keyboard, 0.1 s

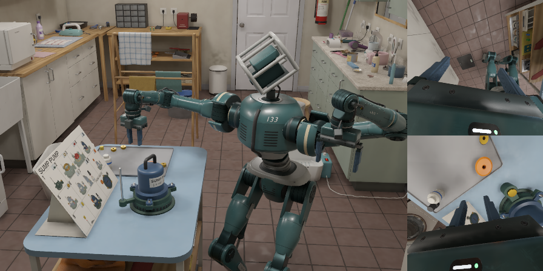R -302 750 1715, 0 100 0, 89 0 -45, 39. L 423 605 1215, 0 100 1, -80 0 59, 110. Base. Camera 924, 0 39 92, 100 0 0

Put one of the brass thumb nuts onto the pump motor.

R> a9 f8 w21 i1
